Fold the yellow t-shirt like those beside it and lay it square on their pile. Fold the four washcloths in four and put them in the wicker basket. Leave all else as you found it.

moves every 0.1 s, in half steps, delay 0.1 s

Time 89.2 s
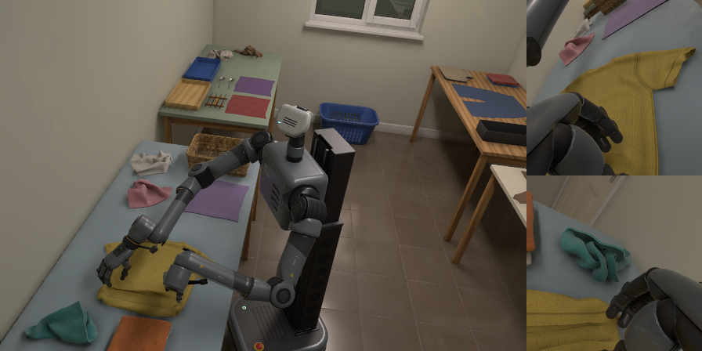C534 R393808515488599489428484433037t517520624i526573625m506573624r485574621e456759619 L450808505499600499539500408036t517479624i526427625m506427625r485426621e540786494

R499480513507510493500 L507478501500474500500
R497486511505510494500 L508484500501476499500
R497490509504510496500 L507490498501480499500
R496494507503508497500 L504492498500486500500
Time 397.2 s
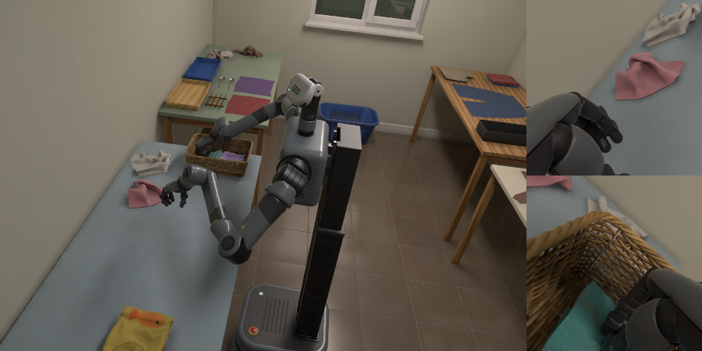C534 R444814736504600500400504506000t516538624i524551625m506554625r487548622e546723730 L433782599500600500588500453035t517479623i526427624m506427624r485427621e498754510

hold
hold
R506500503m500490495
R507490501
R508478500 L500500500
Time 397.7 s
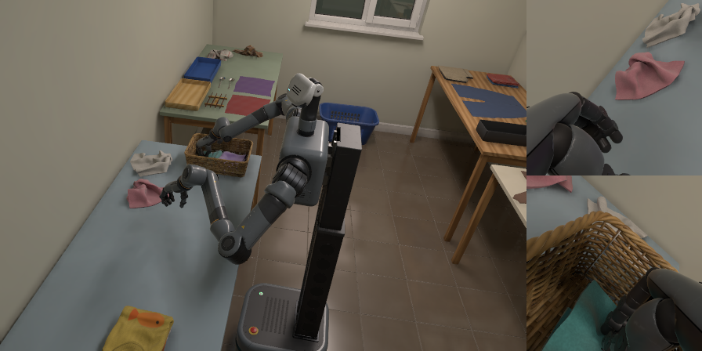C534 R445813736504600500400504506000t516538624i524551625m506554625r487548622e547721730 L433782599500600500588500453035t517479623i526427624m506427624r485427621e498754510

R511470500
R514464500
R516464498
R518466498
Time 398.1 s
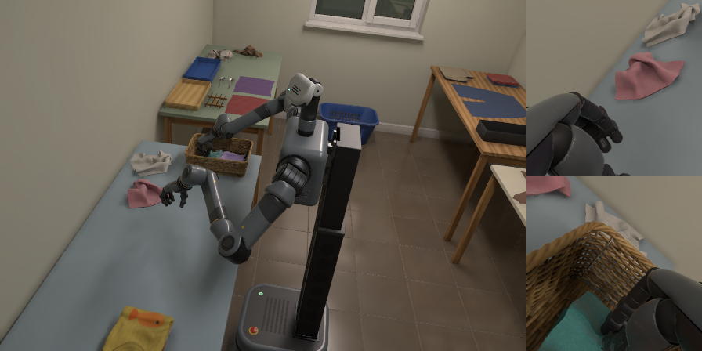C534 R447807736504600500400504506000t516539624i524551625m506553624r487548621e550715731 L433782599500600500588500452035t517479623i526427624m506427624r485427621e498754510

R520470499
R520476499
R516482498
R510490498
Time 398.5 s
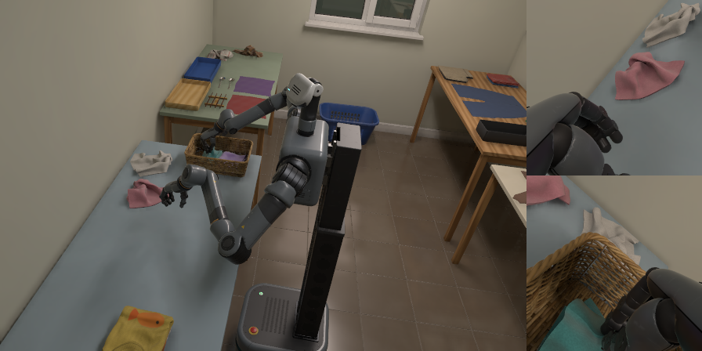C534 R451801736504600500400504506000t516539624i524551625m506553624r487548621e554709732 L433782599500600500588500452035t517479623i526427624m506427624r485427621e498754510

hold
hold
hold
R501500501
hold
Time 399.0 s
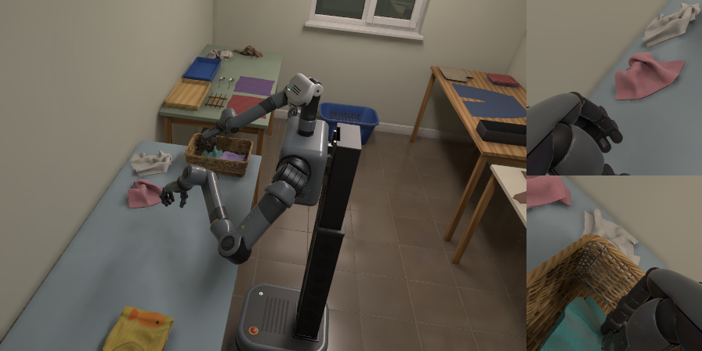C534 R452800736504600499400504506000t516539624i524551625m506553624r487548621e554709732 L433782599500600500588500453035t517479623i526427624m506427624r485427621e498754510

R503500500500500497500 L500500500
R506504500500500494500
R508510500500500492500
R511516500501500487500
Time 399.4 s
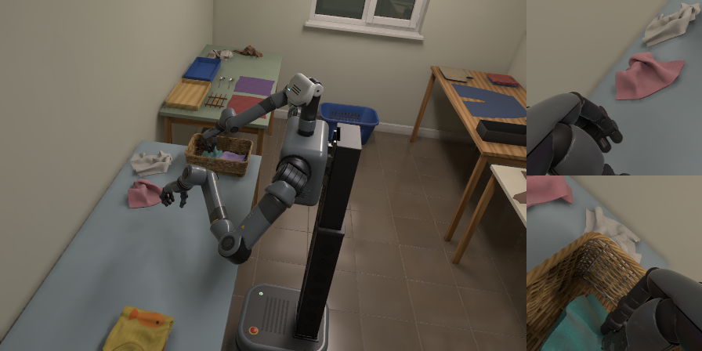C534 R453801736508600499400508506000t516539624i524551625m506553624r487548621e554709732 L433782599500600500588500453035t517479623i526427624m506427624r485427621e498754510

R513520498498500484500
R510524498500500483500
R504526498500500483500
R500526500498500484500
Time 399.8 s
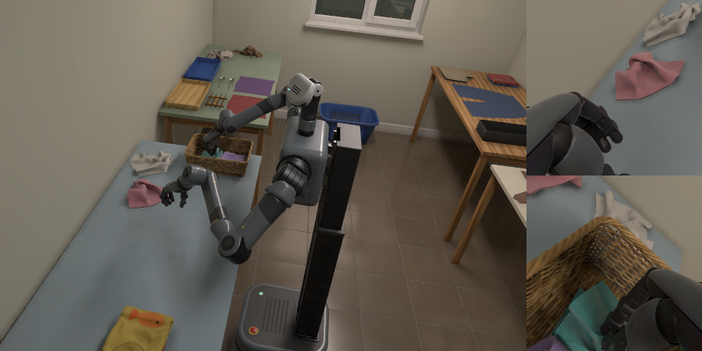C534 R456806735519598499402519506000t516539624i524551625m506553624r487548621e550712731 L433782599500600500588500453035t517479623i526427624m506427624r485427621e498754510

R500526500498500487500
R500522497500500489500
R500518497500500492500
R500512500
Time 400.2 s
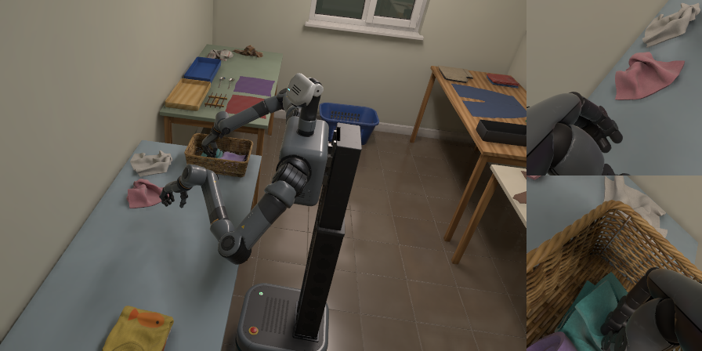C534 R456810735527596498404527506000t516538624i524551625m506553624r487548621e546717731 L433782599500600500588500453035t517479623i526427624m506427624r485427621e498754510

hold
Rm500491496
R501508499
hold
R501512499
R500514500
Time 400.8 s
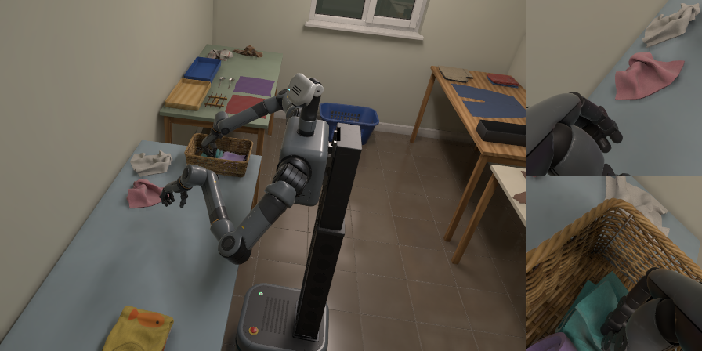C534 R456811735528596499404528506000t516538624i524551625m506552624r487547621e546717731 L433782599500600500588500452035t517479623i526427624m506427624r485427621e498754510

R500516500
hold
R500512500
R500508500
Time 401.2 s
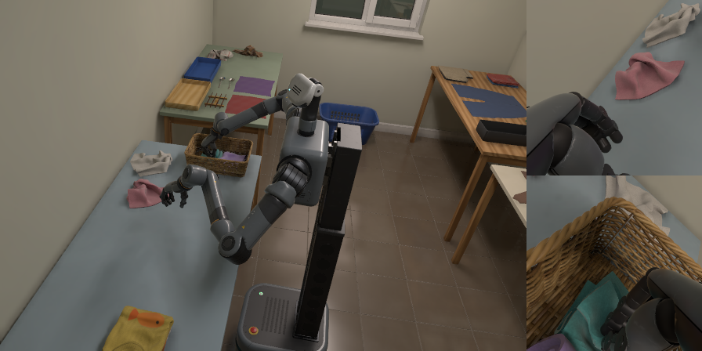C534 R455811735527596499404527506000t516538624i524550625m506552624r487547621e546718730 L433782599500600500588500452035t517479623i526427624m506427624r485427621e498754510

R501506499
R501506499
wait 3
R500506500
R497506500
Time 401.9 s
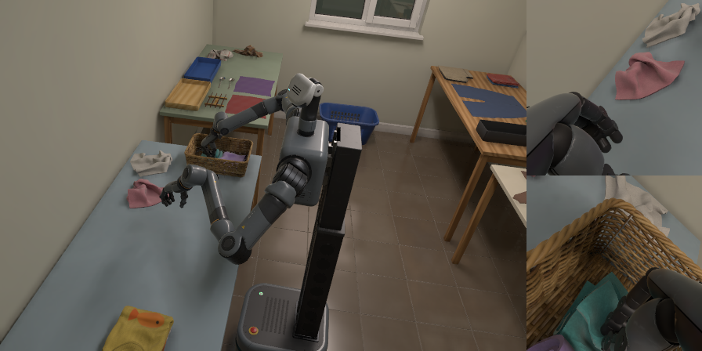C534 R455811735528596499404528506000t516538624i524550625m506552624r487547621e546718731 L433782599500600500588500453035t517479623i526427624m506427624r485427621e498754510

R494504500500500503500
R492504500500502506500
R490506502500502506500
R486506503500502508500
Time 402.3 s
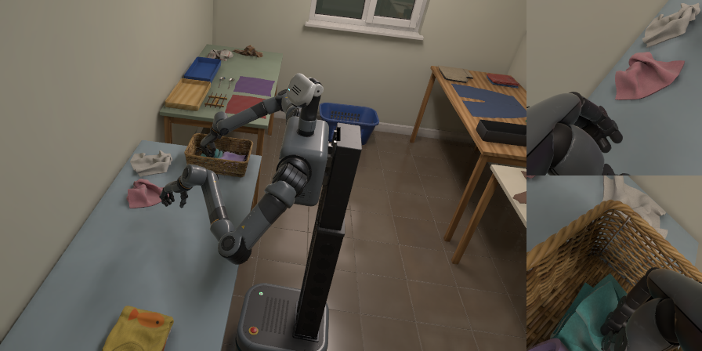C534 R453811736525597499403525506000t516538624i524551625m506552624r487547621e545718730 L433782599500600500588500453035t517479623i526427624m506427624r485427621e498754510

R484504502500502508500t505530486
R486504500500502508500
R484504502500502508500
R484504502502504510500
